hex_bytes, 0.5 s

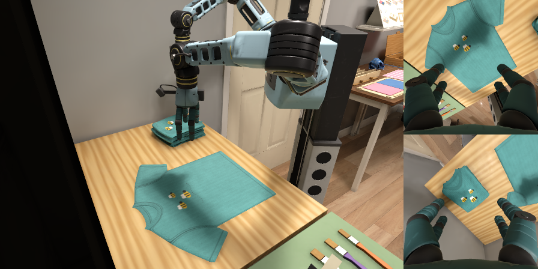R -77 342 1105, 0 100 0, -5 0 -100, 92, tips 19 -54 131, 19 54 132, -19 54 132, -19 -55 132. L -41 386 719, 1 100 0, 11 0 99, 92, tips 19 54 131, 19 -55 131, -19 -55 131, -19 55 131. Base. Camera 651, 0 50 87, 100 0 0

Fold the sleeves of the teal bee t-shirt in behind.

8C08D68BB80C8007588708008EA80380072A80480072A8048008D78048F37C69658097F9BC189A80071A8038008D98048008D3804800727804800800800
